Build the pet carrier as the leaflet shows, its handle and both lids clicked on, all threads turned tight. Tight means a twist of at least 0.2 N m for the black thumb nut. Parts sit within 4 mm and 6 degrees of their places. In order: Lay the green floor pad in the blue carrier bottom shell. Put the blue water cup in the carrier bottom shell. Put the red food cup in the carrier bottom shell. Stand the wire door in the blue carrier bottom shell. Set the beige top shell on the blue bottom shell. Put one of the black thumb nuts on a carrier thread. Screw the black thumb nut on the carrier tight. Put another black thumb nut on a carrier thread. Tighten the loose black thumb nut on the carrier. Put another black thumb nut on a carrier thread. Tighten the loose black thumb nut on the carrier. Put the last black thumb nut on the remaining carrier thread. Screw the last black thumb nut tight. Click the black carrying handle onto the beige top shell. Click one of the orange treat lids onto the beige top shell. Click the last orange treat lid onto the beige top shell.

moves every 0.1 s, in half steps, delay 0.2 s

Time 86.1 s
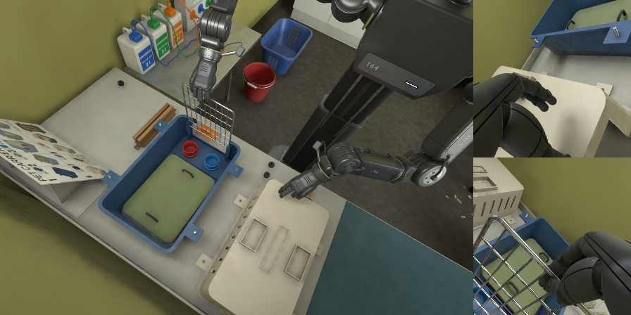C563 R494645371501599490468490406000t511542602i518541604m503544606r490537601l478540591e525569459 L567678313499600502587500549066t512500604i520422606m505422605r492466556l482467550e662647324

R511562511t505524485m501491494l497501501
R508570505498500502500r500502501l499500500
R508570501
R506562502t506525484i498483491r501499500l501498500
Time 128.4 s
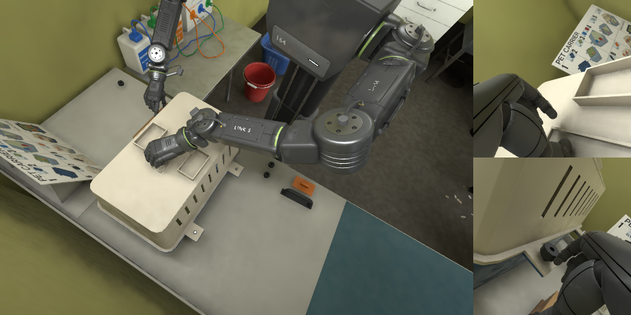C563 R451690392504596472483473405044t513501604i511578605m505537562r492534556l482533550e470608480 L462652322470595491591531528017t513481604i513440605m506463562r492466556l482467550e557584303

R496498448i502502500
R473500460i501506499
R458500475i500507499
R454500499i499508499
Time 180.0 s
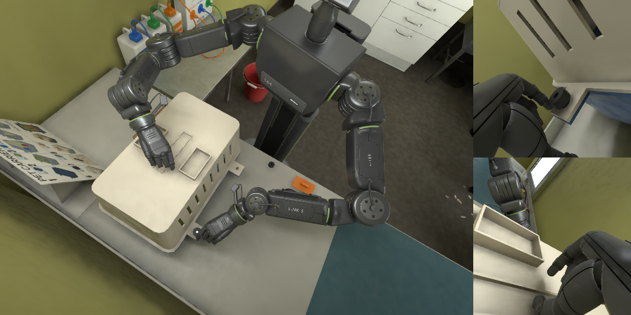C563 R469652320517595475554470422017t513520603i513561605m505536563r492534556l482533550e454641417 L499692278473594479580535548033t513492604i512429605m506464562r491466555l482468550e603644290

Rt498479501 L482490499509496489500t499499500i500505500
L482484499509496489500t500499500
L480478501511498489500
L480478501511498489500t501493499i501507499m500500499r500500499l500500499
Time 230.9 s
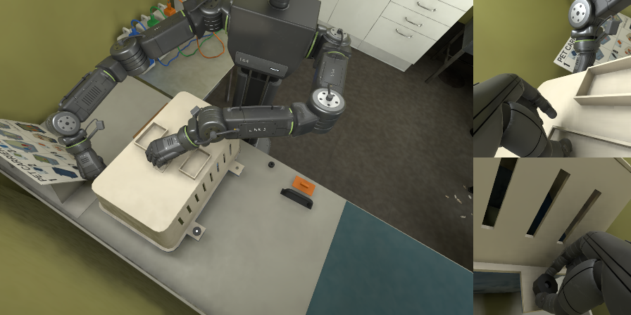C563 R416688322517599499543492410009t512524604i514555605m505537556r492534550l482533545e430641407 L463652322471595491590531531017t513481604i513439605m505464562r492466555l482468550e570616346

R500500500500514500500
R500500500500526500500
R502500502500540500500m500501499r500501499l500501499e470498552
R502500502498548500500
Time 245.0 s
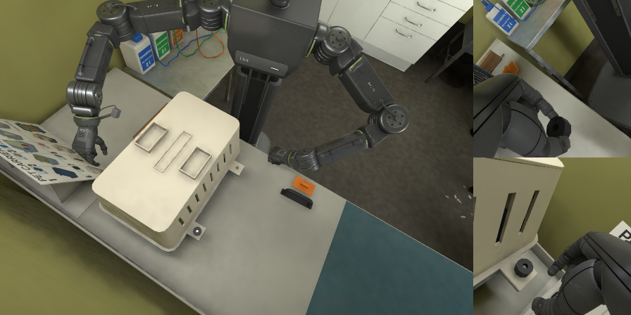C563 R411676332511599489475492403018t513518604i512561605m506537562r492534555l482533550e417629435 L565711356498600501570502429011t512477604i513445605m505462553r491465547l482465543e643640364

R500434502e500446498 L500434502e500444500
R500438502e500444498 L500438502e498444498
R500442502e500446498 L502444502e498446498
R502446502e500448498 L502448502e498450498
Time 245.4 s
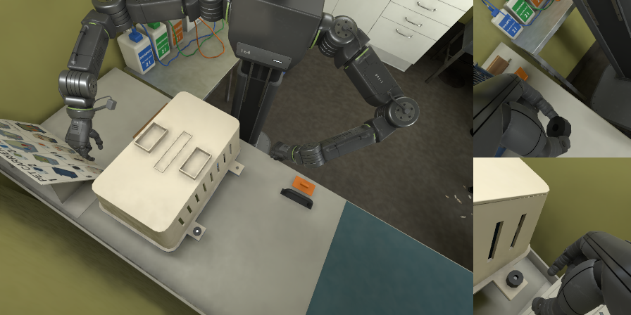C563 R411666332511599489475492403018t513518604i512561605m506537562r492534555l482533550e417620435 L565701356498600501570502429011t512477604i513445605m505462553r491465547l482465543e643631365

R502450502e500452498 L502450502e498452498
R502452502e502456498 L502452502e498454498
R502452502e502456498 L502454502e496454498
R502448502e502450498 L500450502e496452498
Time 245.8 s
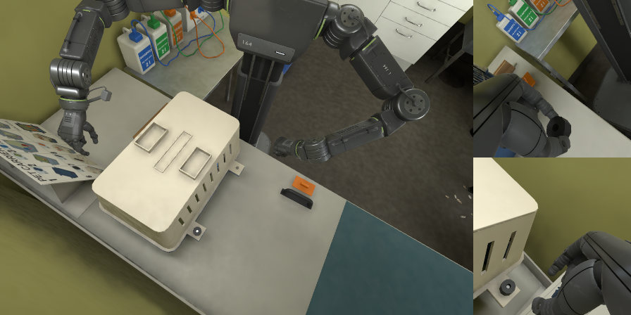C563 R411656332511599489475492403018t513518604i512561605m506537562r492534555l482533550e417611435 L565691356498600501570502429011t512477604i513445605m505462553r491465547l482465543e643622364

R502446502e502448498 L500448502e496450498
R502444502e500446498 L500446502e498448498
R500448502e500450498 L502450502e498450498
R500450502e500452498 L502450502e498452498
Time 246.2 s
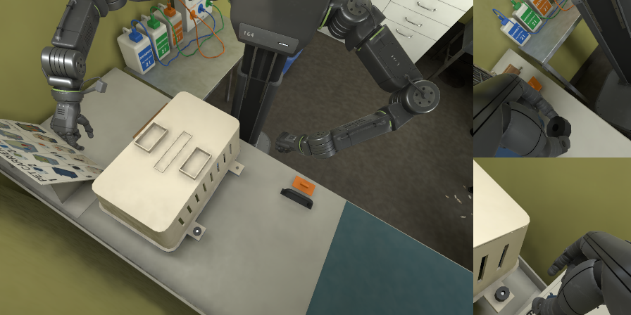C563 R412649332511599489475492403018t513518604i512561605m506537562r492534555l482533550e417603435 L565684356498600501570502429011t512477604i513445605m505462553r491465547l482465543e643614365

R500454502e502454498 L502452502e498454498
R502456504e502456498 L502456502e496456498
R502464504e502456496 L502464502e494458498
R502476502
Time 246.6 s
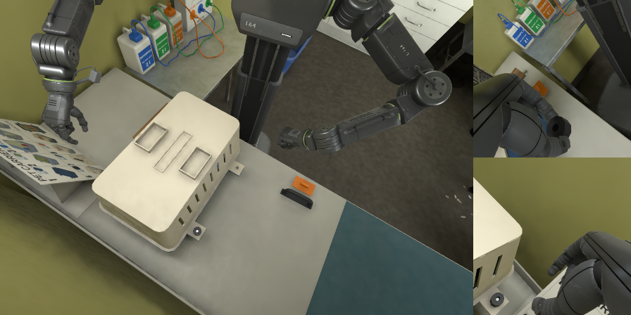C563 R411640332511599489475492403018t513518604i512561605m506537562r492534555l482533550e417595435 L565675356498600501570502429011t512477604i513445605m505462553r491465547l482465543e643606365

L500488502
hold
hold
L502498502
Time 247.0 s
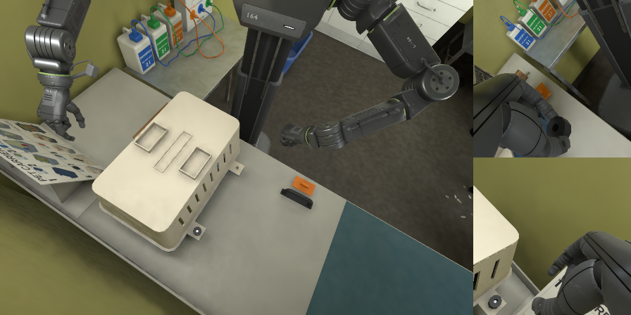C563 R411639332511599489475492403018t513518604i512561605m506537562r492534555l482533550e417591434 L565673356498600501570502429011t512477604i513445605m505462553r491465547l482465543e643602364

hold
hold
R518498501498500502500 L492498497500492500500
R536498496496500504500 L477498490500480500500
R569502487492498507500 L454498479500458500500
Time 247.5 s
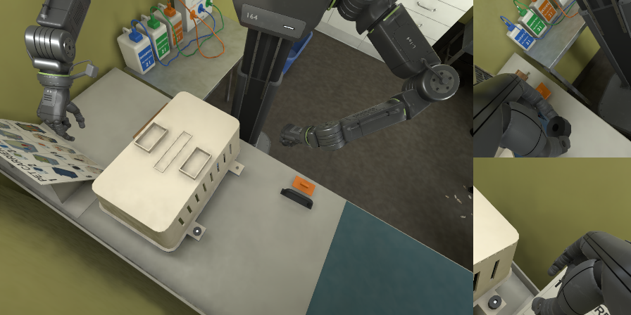C563 R411638332511599489475492403018t513518604i512561605m506537562r492534555l482533550e417591435 L565673356498600501570502429011t512477604i513445605m505462553r491465547l482465543e643602364

R599504481491498509500 L434498470500438500500
R627506475487496511500 L417496462500422500500
R642504472485496513500 L405496454500412500500t503486496i502515495r500499500
R650506470485496513500 L398494451498406500500
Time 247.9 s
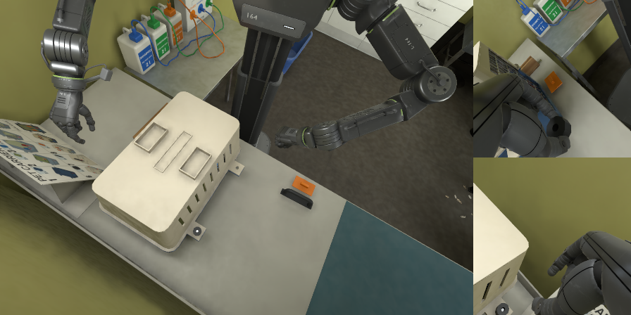C563 R423639330507599485476487404018t513518604i512561605m506537562r492534555l482533550e418593433 L557673353499600501586501448011t512477604i513445605m505462553r491465547l482465543e640604363

R650508470485496513500e524536440 L394494451498404502500
R646514470483496513500e531540432 L393494453498404502500
R634522473485494513500 L395498453498406504500
R611534478487496509500 L407508458496416504500
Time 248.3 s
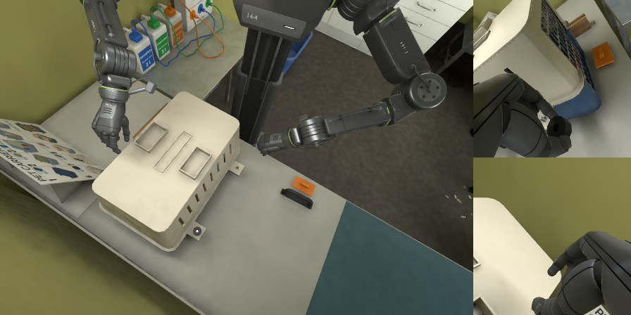C563 R450641323499597476480476405018t513518604i512561605m506537562r492534555l482533550e421598424 L539673343500600501600500505011t514477604i513445605m505462553r491464547l482465543e631607358

R583544484490496507500 L423520465496430504500
R550548493 L448530477496452502500t501486496
R526546498 L471532488498470502500
R510538501 L488524495
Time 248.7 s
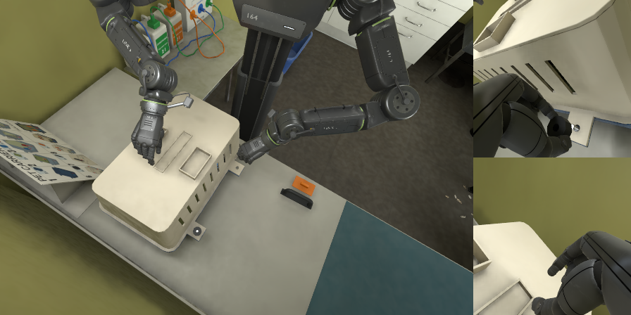C563 R464647320495595470483470406018t513518604i512561605m506537562r492534555l482533550e427606416 L526675337499600500591501542011t514477604i513445605m505462553r491464547l482465543e620618357

R504530502
R500520502 L500504500498498500500
R500518502
hold
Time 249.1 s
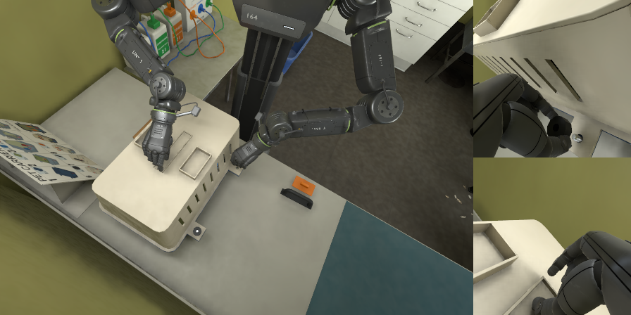C563 R466652319495595469484469406017t512520604i512561605m506537562r492534555l482533550e428609416 L523679336498600500586502550011t514478604i513445605m505462553r491464547l482465543e617621358

Rt501495502 L500500498t500486496
Rt501494502
Rt501493502
Rt501492502
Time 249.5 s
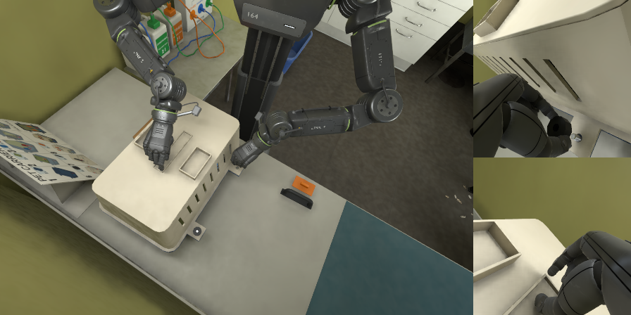C563 R466652320495595470484469406014t512522603i512561605m506537562r492534555l482533550e428609416 L523679337498600499586502551011t513477604i513445605m505462553r491464547l482465543e617621358

hold
R498516498t502491502
Rt502490502
L498502498
Rt502489502
Rt502488502
L500500498
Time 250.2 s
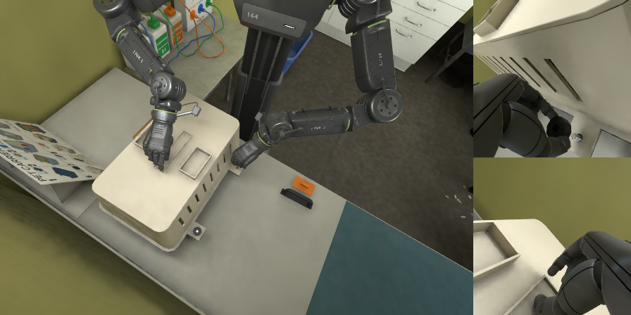C563 R466652320495595470484469406015t512521604i512561605m506537562r492534555l482533550e428609416 L523679336498600499586502551011t513477604i513445605m505462553r491464547l482465543e617621358

Rt502487502
hold
Rt503486502
L500504498
Rt503485502 L502514498
L502526500500498502500
Rt503484501 L502534500
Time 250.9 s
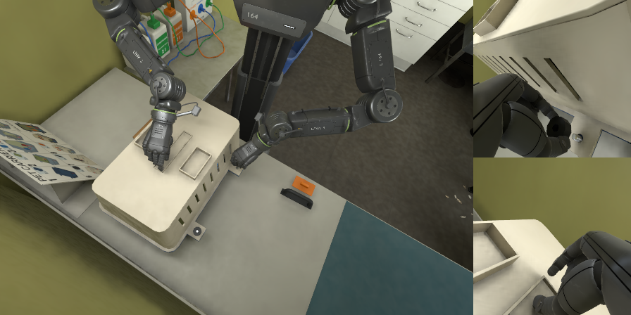C563 R466652320495595470484469406016t513520605i512561605m506537562r492534555l482533550e428609416 L523681336498600499586502551011t513477604i513445605m505462553r491464547l482465543e617621358

L500536500
L500532498
Rt503483501 L500524500
L500518500e496502500
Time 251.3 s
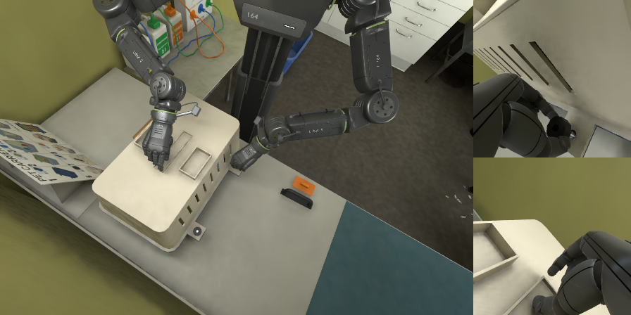C563 R466652319495595470484469406016t513520605i512561605m506537562r492534555l482533550e428609416 L523686336497600499586503551011t513477604i513445605m505462553r491464547l482465543e616624360

L500512502
Rt502482500 L500506500
hold
hold
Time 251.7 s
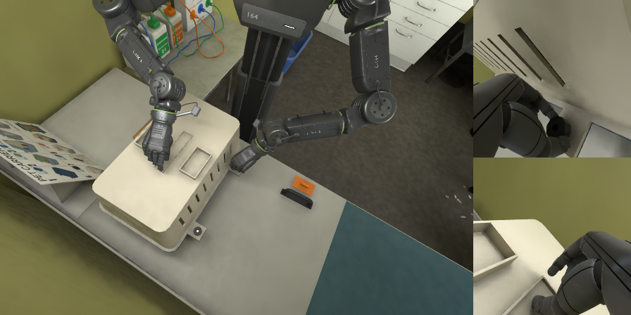C563 R466652319495595470484469406017t514520604i512561605m506537562r492534555l482533550e428608416 L523688336498600499586503551011t512477604i513445605m505462553r491464547l482465543e616624360

Rt501482501
hold
Lt501490498i501511497
L504502500496500504500t500496499i500504499
L508502497493500509500t500501500i500499500
Rt500482501 L514500497491500511500t500501500
L516500497491500511500t500502500i500498500
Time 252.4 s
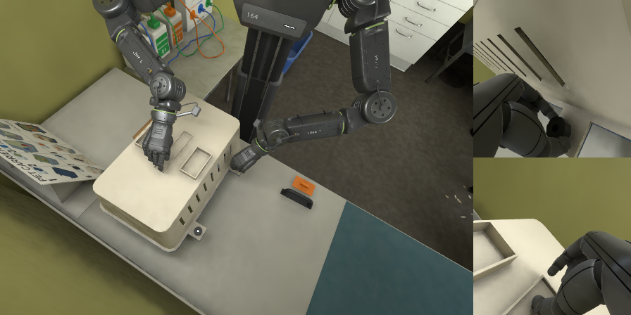C563 R466652319495595470484469406017t514519604i512561605m506537562r492534555l482533550e428609416 L524688336495600497586506551013t513478604i513443605m505462553r491464547l482465543e617625361

L518504499491500511500t500503500i500498500
Rt499482501 L516508499491500513500t500506500i500496500m500500501r500501501l500500501
L518510499489500513500t500511500i500490499m500501505r500500503l500501503
L516510501489500513500t500515500i500484499m500501506r500502505
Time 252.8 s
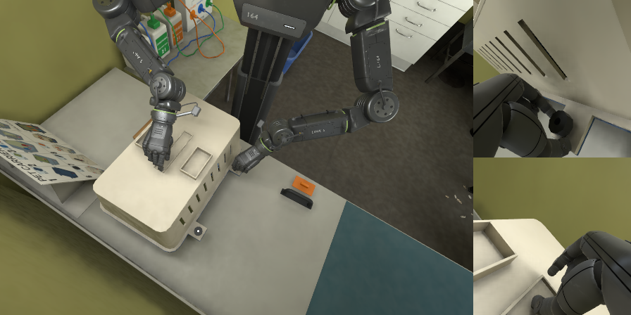C563 R466652319495595470484469406017t514519604i512561605m506537562r492534555l482533550e428609416 L526688335489599492585513551018t512481604i513438606m505462553r491464547l482465543e621626364

Rt498482501 L516508501489500513500t500515500i500480498m500501506r500501503l501502503
L516508503491500513500i500490500m500500505r500502503l501501503
L516508503491500511500i500498500r500501503l501501502
L516508503491498511500i500503501
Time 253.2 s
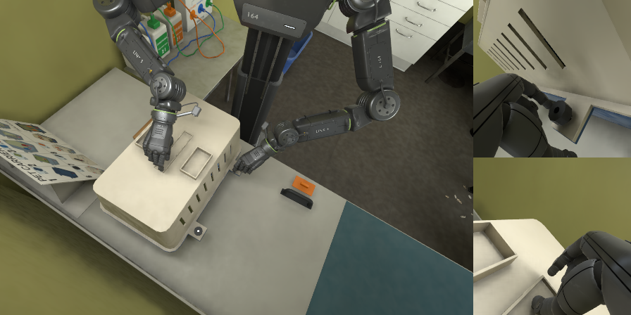C563 R467652319495595470484469406017t513519604i512561605m506537562r492534555l482533550e428609416 L529690335482597486584523550043t512497604i513419604m505464560r492466552l482467547e625629369

L514508503491498511500l500500501
L514508503491498513500r500500502l500500501
Rt498482501 L512506501489500513500l500500501
L510506501491500513500l500500501
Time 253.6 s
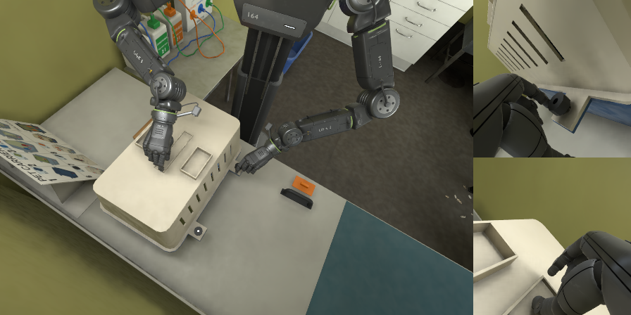C563 R467652319495595470484469406017t513519604i512561605m506537562r492534555l482533550e428609416 L531691336475595480581532549044t512499604i513422605m505463562r492467555l482468549e629632374

L506504502493500509500
hold
Rt498481500
hold
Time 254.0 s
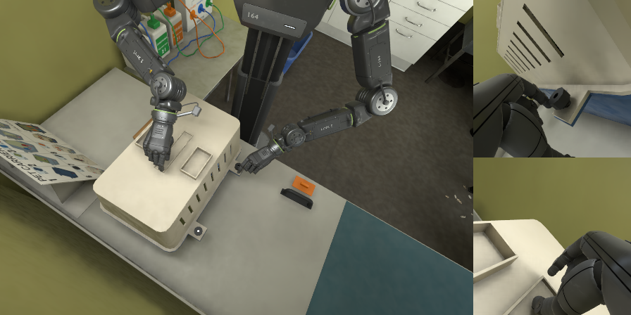C563 R467652319495595470484469406017t513519604i512561605m506537562r492534555l482533550e428609416 L533692336470593477580537547044t512499604i513422605m505463562r492467556l482468550e630634379

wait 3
L498500502
hold
Rt498482500
hold
hold
Rt498483501
hold
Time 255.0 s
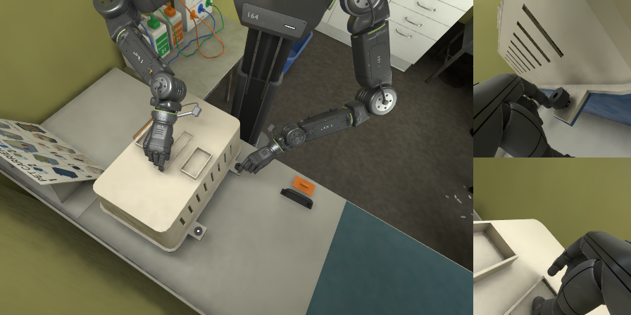C563 R467652319495595470484469406018t513519604i512561605m506537562r492534555l482533550e428609416 L532692336470593477580538547044t512499604i513422605m505463562r492467556l482468550e630635379

Rt498484501 L490500505
L475500514
L468500526
L471500538
L487500547
Rt499485502 L509500549i502504501
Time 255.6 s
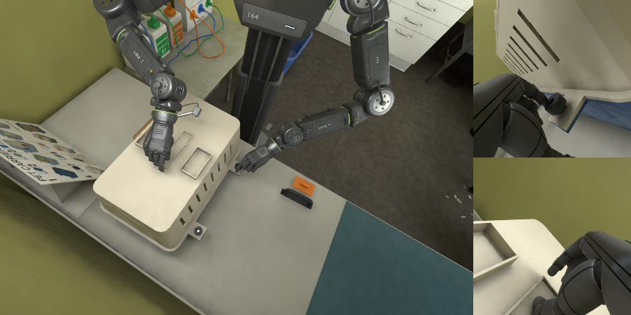C563 R467652319495595470484469406018t512518603i512561605m506537562r492534555l482533550e428609416 L529692339470593477580538548045t512499604i511419605m505463562r492467556l482468550e628637381

L531500538500500500500i502506501
L549500519i501506501e541482517
L549502491
L536502463i499500500
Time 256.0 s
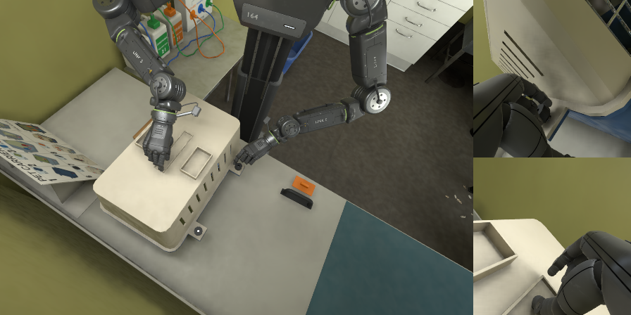C563 R466652320495595470484469406017t514520604i512561605m506537562r492534555l482533550e428609416 L531691345470593476580538547044t512499604i514422605m505463562r492467556l482468550e632637385

Rt498483501 L509502451
L481500453i499498499
L460500469
L449500489
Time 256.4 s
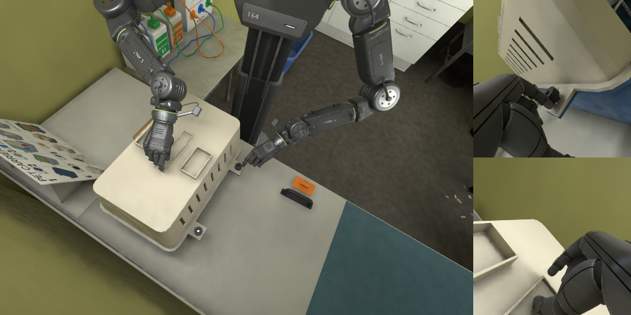C563 R467652319495595470484469406017t512520604i512561605m506537562r492534555l482533550e428609416 L536692340470593477580538548043t512499604i513424606m505463562r492467556l482468550e634634382

Rt499483500 L451500513i500494500
L462500533i502493500
L481498547i504497500
Rt500484500 L506498552i504501501
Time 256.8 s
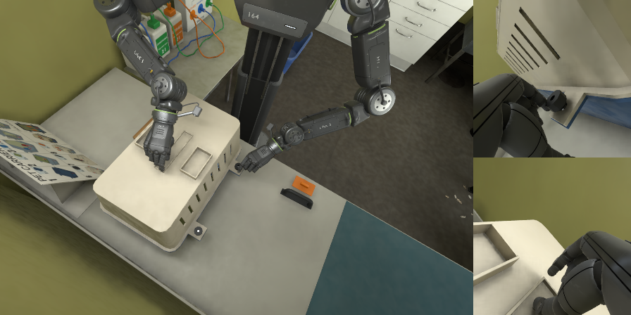C563 R467652319495595470484470406018t512518604i512561605m506537562r492534555l482533550e428608416 L529692339470593477579538548046t512499604i510418604m505463562r492467556l482468550e628637380

Rt499484501 L529500540i503504501
L547502519i501504501
L549502491i500504501
L536500463
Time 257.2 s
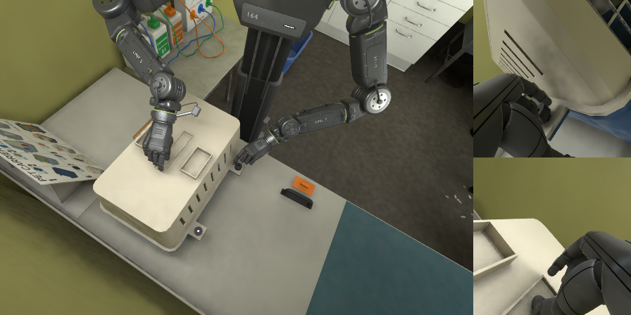C563 R466652319495595470484469406017t514519604i512561605m506537562r492534555l482533550e428609416 L532692345470593476580538548045t512499604i514419605m505463562r492467556l482468550e632637385

L511502449i497503500
L483502451
Rt498483501 L462500469i498498499
L449500489
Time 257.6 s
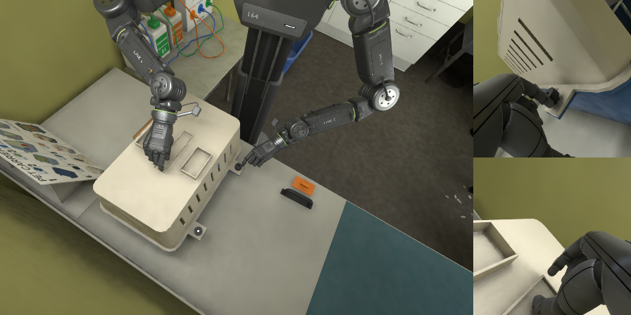C563 R467652319495595470484469406017t512519604i512561605m506537562r492534555l482533550e428609416 L536692339470592477580538547041t512499604i513427606m505463562r492467556l482468550e634634382

Rt499483501 L451500511i499493499
Rt500483501 L460500535i501492499e480518505
L479498550i503495500
L504500552
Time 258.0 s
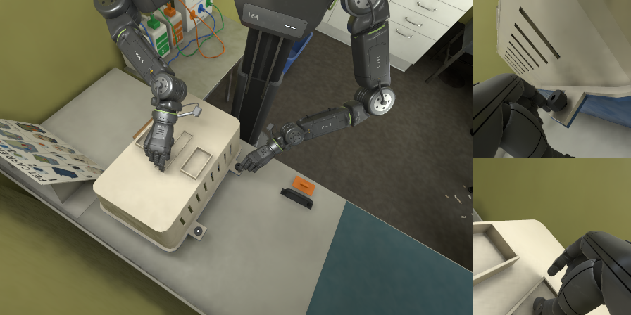C563 R467652319495595470484470406018t512518604i512561605m506537562r492534555l482533550e428608416 L529692338470593477579538548045t512499604i509419604m505463562r492467556l482468550e628637381

L529500540i503504501
L547500519i502505501
L549500491i501505501
Rt498483501 L536500463i500504501
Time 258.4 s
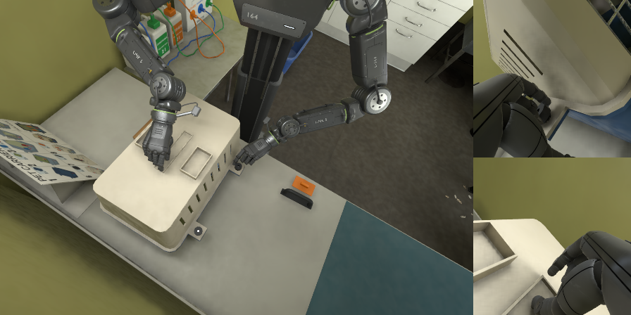C563 R466652319495595470484469406017t514519604i512561605m506537562r492534555l482533550e428609416 L531692345470593476580538548046t512499604i514418605m505463562r492467556l482468550e632637385

L511502449i499504501
L482504449i497503500
L462502467i498499500
L449500489i498495499
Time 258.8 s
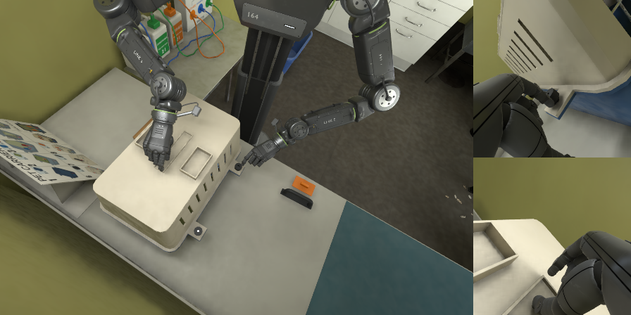C563 R467652319495595470484469406017t513520604i512561605m506537562r492534555l482533550e428609416 L536692340470593477580538547042t512499604i515425606m505463562r492467556l482468550e634634382

L451500513i499493499
L460498533i501492499
Rt501484501 L477498550i503494499
L504498554
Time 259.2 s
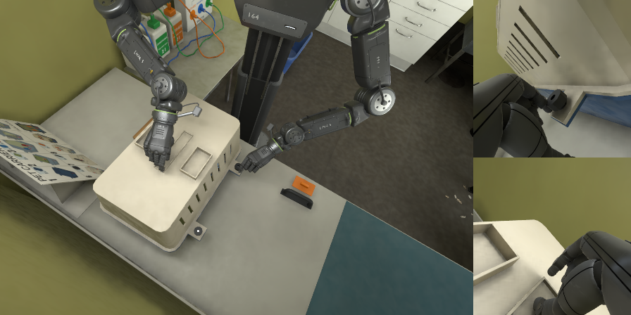C563 R467652319495595470484470406019t511518604i512561605m506537562r492534555l482533550e428609416 L529692338470593477579538548045t512499604i509419604m505463562r492467556l482468550e628637380

Rt500485501 L529500542i503504501
Rt499484501 L547502519i502505501
L549502491i501505501
Rt498483501 L536500463i500504501
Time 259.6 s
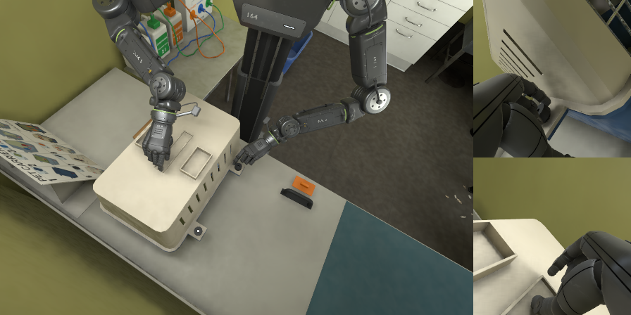C563 R466652319495595470484469406017t514520604i512561605m506537562r492534555l482533550e428609416 L531692345470593476580537548046t512499604i513419605m505463562r492467556l482468550e632637385

L512502447i499503501
L484502443i499502501e475488458
Rt498482501 L471502458i498499500
Rt499482501 L474500476i498496499
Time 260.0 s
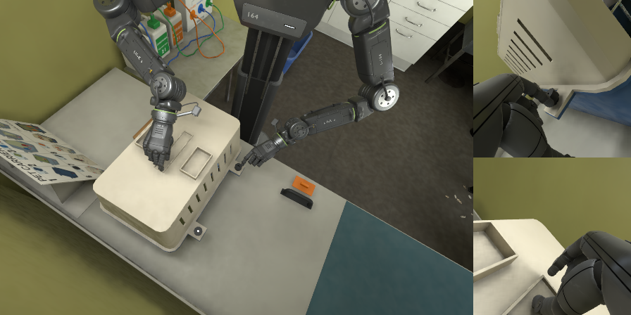C563 R467652319495595470484469406017t513520604i512561605m506537562r492534555l482533550e428609416 L536692339470592477580538547042t512499604i514426606m505463562r492467556l482468550e634634382

Li498495499
Li499496499
hold
hold
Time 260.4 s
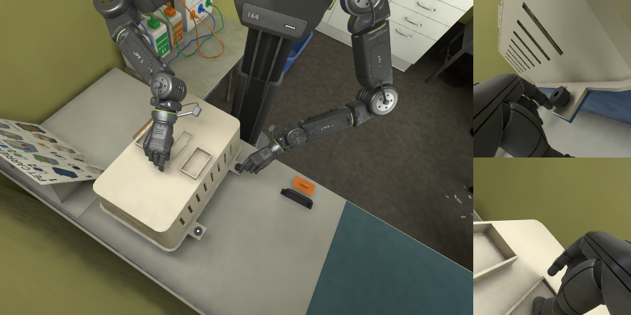C563 R467652319495595470484469406017t513519604i512561605m506537562r492534555l482533550e428609416 L533692336470593477579538548043t512499604i512423605m505463562r492467556l482468550e631634379

L483500509
L467500518
L464500533
L475500544i502500500
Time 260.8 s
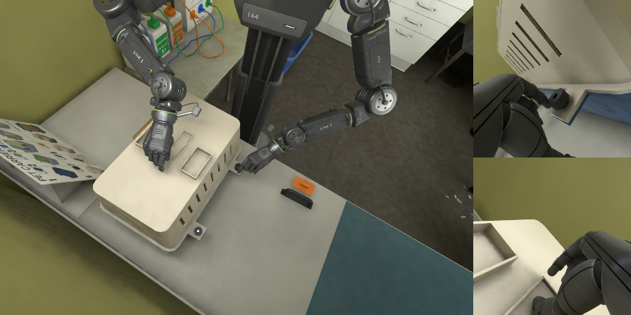C563 R467652319495595470484469406017t512519604i512561605m506537562r492534555l482533550e428609416 L531692337470593476579538548044t512499604i511422605m505463562r492467556l482468550e629635379

L497500550i503502501
L519500545i503505501
L540500529i502507502
L553502506i501506501
